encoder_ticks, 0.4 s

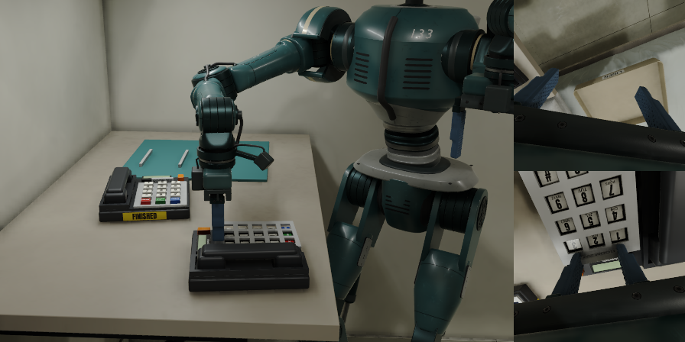R joints 74 19 -75 67 -108 93 -86, 563 -110 62, 0 0 -100, 75 66 0, 49. L joints 123 66 -109 112 106 -96 45, 397 309 238, 0 0 -100, 0 100 0, 110. Torso joints 414. Base. Camera 1300 541 497, -75 -58 -32, -61 79 1
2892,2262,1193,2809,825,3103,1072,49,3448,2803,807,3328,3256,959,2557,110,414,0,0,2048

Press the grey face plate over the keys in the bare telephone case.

2886,2262,1190,2807,822,3096,1071,39,3448,2803,807,3328,3256,959,2557,110,414,0,0,2048
